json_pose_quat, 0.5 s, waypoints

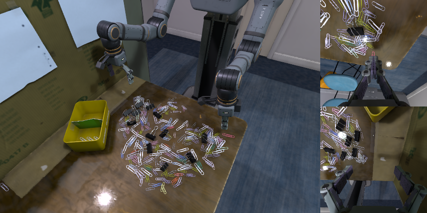R 571 -229 131, 0 0 -100, 0 -100 0, 106. L 525 265 62, -5 17 -98, -96 -27 0, 0. Camera 988 285 636, -54 -39 -75, -54 84 -4
{"right": {"position": [0.571, -0.229, 0.131], "rotation": [0.000, 1.000, 0.000, 0.000], "gripper": 0.106}, "left": {"position": [0.525, 0.265, 0.062], "rotation": [0.054, -0.793, 0.603, 0.070], "gripper": 0.000}}

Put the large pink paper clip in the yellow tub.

{"right": {"position": [0.571, -0.230, 0.130]}, "left": {"position": [0.518, 0.297, 0.026], "rotation": [0.051, -0.793, 0.603, 0.067]}}
